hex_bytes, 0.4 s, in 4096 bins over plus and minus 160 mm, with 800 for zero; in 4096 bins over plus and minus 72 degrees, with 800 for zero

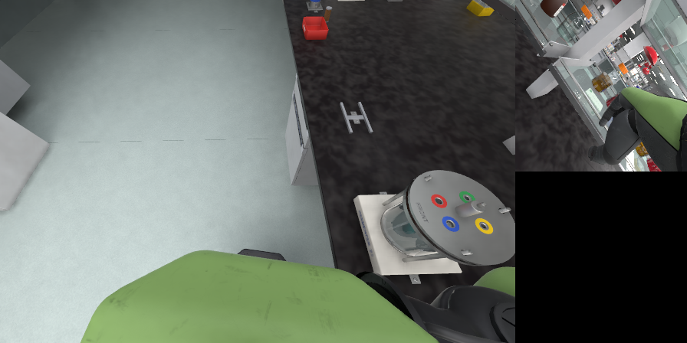R 714 191 193, 29 93 -25, 93 -21 29, 23, tips 15 20 124, 15 73 125, 6 43 74, -10 40 66. Base. Camera 1403, 0 87 49, 100 0 0

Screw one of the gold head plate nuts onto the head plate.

8028088088037F6802C3680080080080080080080080080080080080080180075B
